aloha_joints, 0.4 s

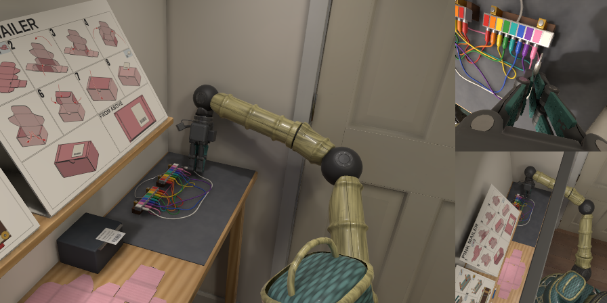R joints 139 39 48 68 -35 -102 -7, 785 -348 39, -16 29 -94, 44 -83 -33, 6. Torso joints 98. Base. Camera -118 454 763, 60 -64 -48, -70 -71 6
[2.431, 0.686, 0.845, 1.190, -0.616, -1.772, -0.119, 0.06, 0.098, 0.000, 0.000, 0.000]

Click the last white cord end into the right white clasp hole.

[2.415, 0.665, 0.845, 1.162, -0.612, -1.763, -0.126, 0.00, 0.098, 0.000, 0.000, 0.000]
